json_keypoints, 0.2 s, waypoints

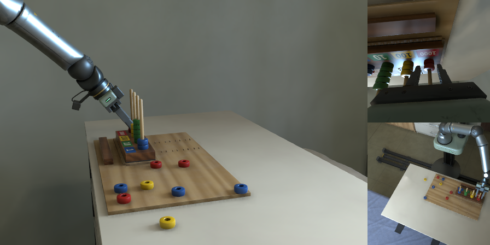R 515 519 74, 60 0 -80, 0 100 0, 43. Base. Camera 352 -701 371, 26 93 -24, 96 -27 -2
{"arm": {"points": [443.2, 518.8, 169.6, 515.4, 487.7, 73.7, 515.3, 550.2, 73.7]}, "base": [0.0, 0.0, 0.000]}

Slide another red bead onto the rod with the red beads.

{"arm": {"points": [416.3, 493.4, 177.6, 490.7, 468.1, 81.7, 485.7, 530.4, 81.7]}, "base": [0.0, -0.1, 0.000]}
